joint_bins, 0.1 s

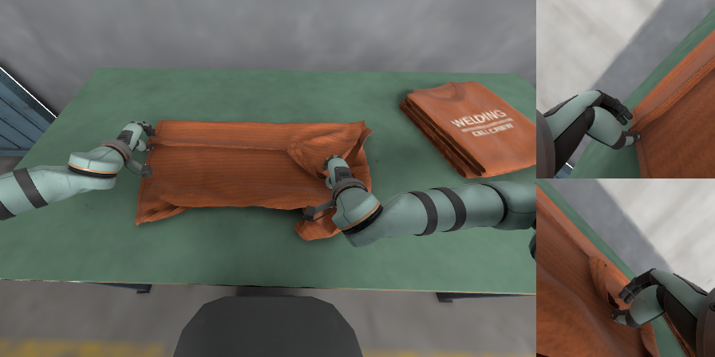R joints 65 59 -78 139 39 -118 139, 471 -150 33, 42 -2 -90, 90 -7 43, 22, tips 13 22 104, 17 57 105, 4 57 105. L joints 47 82 -57 113 7 -48 111, 592 337 31, 52 0 -85, -85 0 -52, 22, tips 13 -22 104, 18 -57 105, 3 -56 105. Torso joints 169. Base. Head 0 45. Camera 187 1 469, 53 0 -85, 0 -100 0

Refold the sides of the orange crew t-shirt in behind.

130 130 130 129 135 132 125 87 128 129 128 128 126 128 128 127 128 128 129 128 129 128 128 128 88 128 126 128 128 130 128 128 130 128 128 128 128 128 128 128
